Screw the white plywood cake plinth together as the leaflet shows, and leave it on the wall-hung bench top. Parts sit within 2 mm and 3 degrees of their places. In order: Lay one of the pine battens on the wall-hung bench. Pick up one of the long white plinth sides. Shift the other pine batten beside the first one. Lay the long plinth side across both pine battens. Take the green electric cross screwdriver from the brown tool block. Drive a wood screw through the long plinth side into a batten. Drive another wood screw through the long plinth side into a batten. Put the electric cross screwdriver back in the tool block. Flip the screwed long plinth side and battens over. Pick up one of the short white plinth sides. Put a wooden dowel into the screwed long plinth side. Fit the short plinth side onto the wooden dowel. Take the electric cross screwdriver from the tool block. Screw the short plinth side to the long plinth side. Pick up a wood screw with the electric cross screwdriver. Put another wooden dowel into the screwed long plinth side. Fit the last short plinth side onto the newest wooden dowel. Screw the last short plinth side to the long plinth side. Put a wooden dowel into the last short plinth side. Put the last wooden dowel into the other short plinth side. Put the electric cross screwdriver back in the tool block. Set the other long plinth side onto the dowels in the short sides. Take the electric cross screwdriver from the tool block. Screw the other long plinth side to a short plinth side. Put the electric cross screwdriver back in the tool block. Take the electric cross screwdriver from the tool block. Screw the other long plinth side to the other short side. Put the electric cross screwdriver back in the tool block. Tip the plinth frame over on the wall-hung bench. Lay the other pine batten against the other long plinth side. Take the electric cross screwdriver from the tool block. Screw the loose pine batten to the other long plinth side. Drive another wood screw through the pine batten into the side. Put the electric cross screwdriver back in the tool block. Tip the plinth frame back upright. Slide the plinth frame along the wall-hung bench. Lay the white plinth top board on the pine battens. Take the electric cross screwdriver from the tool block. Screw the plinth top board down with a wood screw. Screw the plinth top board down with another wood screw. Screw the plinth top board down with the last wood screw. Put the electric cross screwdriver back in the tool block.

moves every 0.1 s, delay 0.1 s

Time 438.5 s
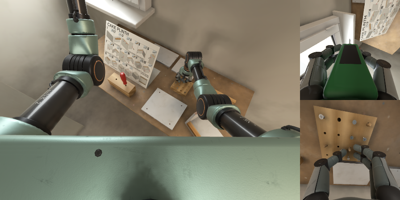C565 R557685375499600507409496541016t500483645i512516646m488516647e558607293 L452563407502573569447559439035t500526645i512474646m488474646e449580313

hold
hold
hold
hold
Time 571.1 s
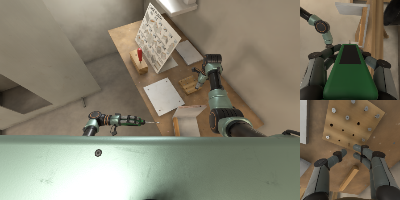C565 R581680361507600500560496580015t500484645i512515647m488515646e571615282 L482671297600501492499600500035t500526644i512473646m488474646e428627235

R500506498
R500505499
R500503499
R500502499
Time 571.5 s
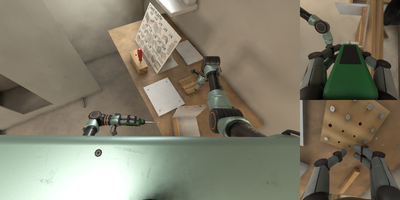C565 R581683361507600500560496580015t500484645i512515647m488515646e570615282 L482671297600501492499600500035t500526644i512473646m488474646e428627235

hold
hold
hold
hold
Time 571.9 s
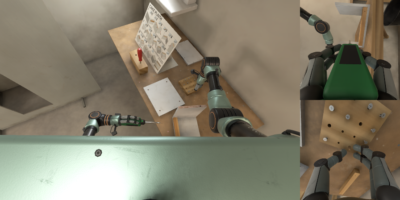C565 R581684361507600500560496580015t500484645i512515647m488515646e570615283 L482671297600501492499600500035t500526644i512473646m488474646e428627235

hold
hold
hold
hold
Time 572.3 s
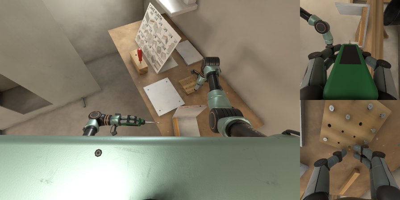C565 R581684361507600500560496580015t500484645i512515647m488515646e570615283 L482671297600501492499600500035t500526644i512473646m488474646e428627235

hold
hold
hold
hold
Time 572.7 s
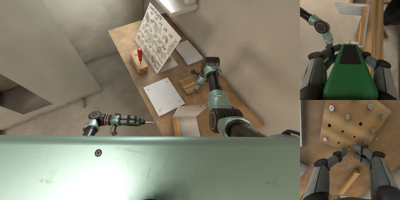C565 R581684361507600500560496580015t500484645i512515647m488515646e570615283 L482671297600501492499600500035t500526644i512473646m488474646e428627235

hold
hold
hold
R500500499
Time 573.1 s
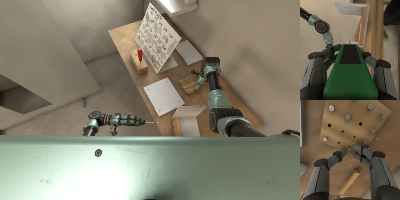C565 R581684361507600500560496580015t500484645i512515647m488515646e570615283 L482671297600501492499600500035t500526644i512473646m488474646e428627235

hold
R500500499
hold
R499500500
